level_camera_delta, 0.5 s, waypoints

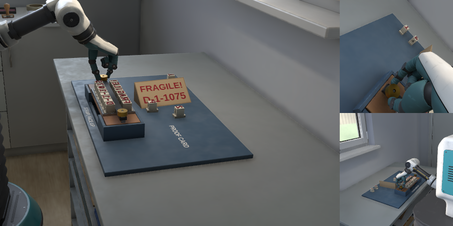R -179 463 1294, 0 100 1, 84 0 55, 9, tips 10 30 124, 19 64 126, 7 44 69, -10 42 62, -22 41 56. Base. Camera 548, 2 41 91, 100 -5 0

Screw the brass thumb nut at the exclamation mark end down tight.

R500500500500500500507t502496500i499505500m500500499r500500500l500500500 B500500500
